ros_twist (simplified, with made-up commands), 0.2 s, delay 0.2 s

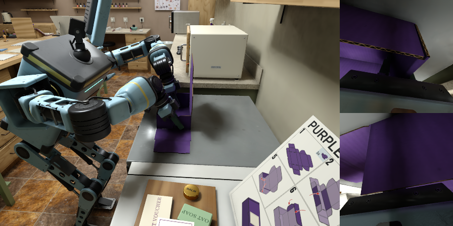R 596 -88 22, 57 4 -82, -6 100 1, 2. L 557 118 24, 37 6 -93, -10 99 2, 28. Base. Camera 681 -839 491, -15 87 -48, 99 17 0

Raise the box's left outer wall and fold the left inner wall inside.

right_twist: {linear: {x: 0.000, y: 0.000, z: 0.000}, angular: {x: 0.00, y: 0.00, z: 0.00}}
right_gripper: {position: 0.000}
left_twist: {linear: {x: 0.000, y: -0.002, z: -0.041}, angular: {x: 0.00, y: 0.00, z: 0.00}}
left_gripper: {position: 0.007}
cmd_vel: {linear: {x: 0.000, y: 0.000}, angular: {z: 0.00}}
